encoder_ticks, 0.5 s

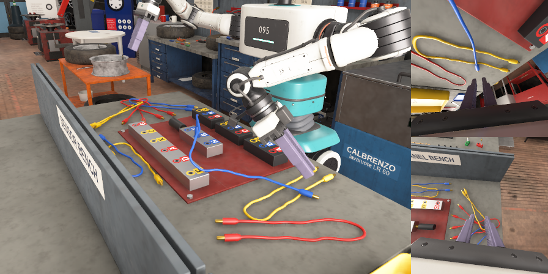R joints 98 85 -66 117 89 -97 36, 433 -416 1137, 45 -4 -89, -9 -100 0, 30. L joints 109 49 -125 111 96 -108 2, 323 384 953, -39 54 -75, -81 -58 1, 16. Torso joints 384. Base. Camera 896 838 1342, -49 -77 -41, -85 53 1
3167,3011,1296,3380,3062,945,2461,30,3286,2610,620,3314,3145,823,2076,16,384,0,0,2048

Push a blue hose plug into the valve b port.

3166,3011,1295,3380,3062,946,2461,30,3281,2611,618,3315,3137,829,2077,16,384,0,0,2048
